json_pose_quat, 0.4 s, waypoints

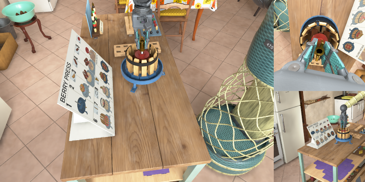R 666 -250 218, 0 0 -100, 94 -34 0, 23. Base. Camera 908 414 726, -19 -61 -77, -95 32 -1
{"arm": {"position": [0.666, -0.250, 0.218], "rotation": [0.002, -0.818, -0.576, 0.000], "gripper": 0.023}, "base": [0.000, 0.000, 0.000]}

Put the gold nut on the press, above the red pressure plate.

{"arm": {"position": [0.668, -0.251, 0.219], "rotation": [0.003, -0.987, -0.160, 0.003], "gripper": 0.014}}
